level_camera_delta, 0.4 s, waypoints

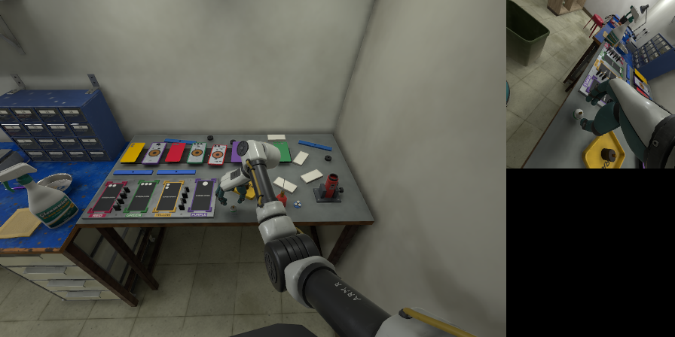R -72 614 484, -4 100 0, -100 -4 -5, 36, tips 15 21 124, 23 72 125, 6 73 125, -10 41 66, -21 39 60. Base. Head -13 42. Camera 682, 0 69 73, 100 0 0

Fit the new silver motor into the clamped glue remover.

R502535496500500500499t500500500m500501500r500500500l500500500 B500500500
